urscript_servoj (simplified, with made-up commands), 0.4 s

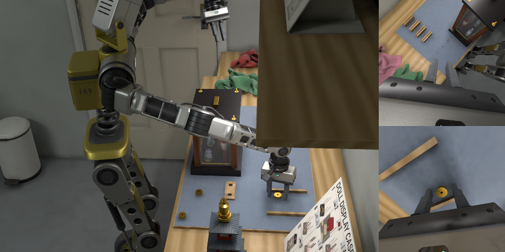R joints 80 31 -118 41 -69 62 -56, 567 -352 28, 0 0 -100, -89 46 0, 46. L joints 129 67 -119 92 128 -78 128, 464 301 355, 15 -47 -87, -95 -30 0, 20. Torso joints 465. Base. Camera 217 -1663 1186, 4 84 -54, 99 -8 -6
right: servoj([1.3985, 0.5459, -2.0632, 0.7088, -1.1998, 1.0868, -0.9838])
right: rq_move(149)
left: servoj([2.2536, 1.1622, -2.0774, 1.5976, 2.2316, -1.3592, 2.2424])
left: rq_move(209)
set_torso([0.465])
set_base([0.000, 0.000, 0.0000])

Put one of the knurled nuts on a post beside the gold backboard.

right: servoj([1.3995, 0.5450, -2.0626, 0.7053, -1.1990, 1.0888, -0.9786])
right: rq_move(233)
